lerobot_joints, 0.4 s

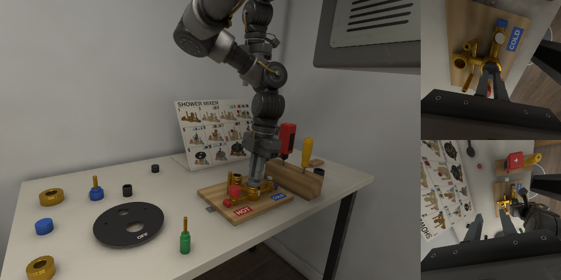R joints 109 -5 -109 84 -72 21 74, 513 24 359, 0 0 -100, -96 -27 0, 37. L joints 78 3 -121 105 -68 -18 -67, 363 82 96, -1 10 -100, -99 -17 -1, 13. Torso joints 918. Base. Camera -144 478 386, 87 -41 -29, -42 -91 4
{"right_j1.pos": 109.2, "right_j2.pos": -5.4, "right_j3.pos": -108.7, "right_j4.pos": 83.7, "right_j5.pos": -71.7, "right_j6.pos": 21.1, "right_j7.pos": 74.0, "right_grip.pos": 34, "left_j1.pos": 77.6, "left_j2.pos": 2.6, "left_j3.pos": -120.6, "left_j4.pos": 105.3, "left_j5.pos": -68.3, "left_j6.pos": -18.1, "left_j7.pos": -67.1, "left_grip.pos": 11, "t1.pos": 918.2, "forward.pos": 0.0, "left.pos": 0.0, "turn_left.pos": 0.0}

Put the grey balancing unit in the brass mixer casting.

{"right_j1.pos": 109.2, "right_j2.pos": -5.4, "right_j3.pos": -108.7, "right_j4.pos": 83.7, "right_j5.pos": -71.6, "right_j6.pos": 21.1, "right_j7.pos": 74.0, "right_grip.pos": 34, "left_j1.pos": 76.3, "left_j2.pos": 2.5, "left_j3.pos": -121.2, "left_j4.pos": 103.6, "left_j5.pos": -67.4, "left_j6.pos": -18.9, "left_j7.pos": -68.4, "left_grip.pos": 9, "t1.pos": 918.2, "forward.pos": 0.0, "left.pos": 0.0, "turn_left.pos": 0.0}
